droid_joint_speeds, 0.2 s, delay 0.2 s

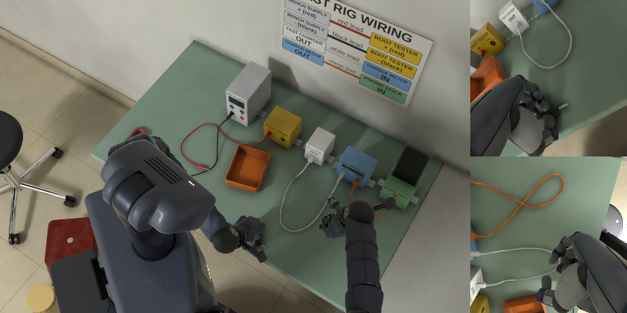R joints 65 9 -90 69 -96 61 -32, 526 116 148, -3 86 -51, -7 -51 -86, 11, tips 18 29 106, 17 66 107, 6 43 74, -10 41 66, -21 39 60. L joints 9 37 -73 110 -17 -86 113, 319 164 -4, 3 -5 -100, -83 -56 0, 0, tips 17 -35 105, 19 -56 107, 6 -44 70, -10 -40 62, -21 -40 56. Torso joints 869. Base. Camera 72 -418 1569, 17 48 -86, 93 -38 -3

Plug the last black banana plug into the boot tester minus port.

[0.00, 0.00, 0.00, 0.01, 0.00, 0.00, 0.00, 0.89, 0.000, 0.000, 0.000, 0.000, 0.000, 0.000, 0.000, 0.000, 0.000, 0.000, 0.000, 0.000, 0.000, 0.000, 0.000, -0.02, 0.04, 0.04, 0.14, 0.00, -0.08, 0.00, 1.00, 0.010, -0.047, -0.021, 0.010, 0.038, -0.027, 0.000, 0.000, -0.006, 0.000, -0.005, -0.004, -0.002, 0.001, -0.008, 0.000, 0.000, 0.000, 0.00]
